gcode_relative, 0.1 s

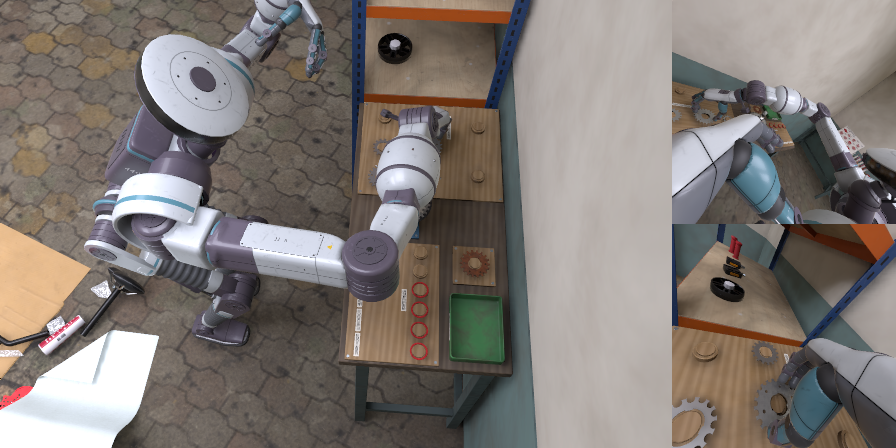R 680 270 849, 0 0 -100, 51 86 0, 63, tips 21 15 153, 34 97 154, 9 100 155. L 296 269 1151, -40 -86 -32, -92 35 20, 119, tips 21 14 152, 30 -130 154, 6 -130 154. Base. Camera 604 -827 2341, -9 47 -88, 99 14 -2

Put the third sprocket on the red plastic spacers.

T1 G91 G1 X-1.8 Y-4.6 Z12.3 A0.0 B0.0 C0.5 S48.4
